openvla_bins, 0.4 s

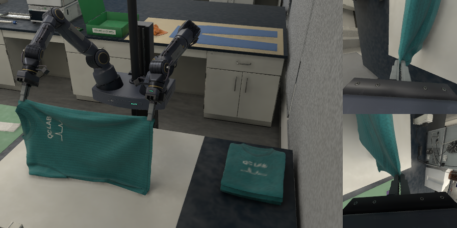R -684 -69 1588, -17 98 -12, -20 -15 -97, 4. L -89 18 1454, -17 98 -12, 20 15 97, 3. Base. Camera 1128, 0 -85 -53

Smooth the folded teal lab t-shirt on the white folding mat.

119 105 71 100 123 135 5 119 105 71 100 124 134 2 128 128 128
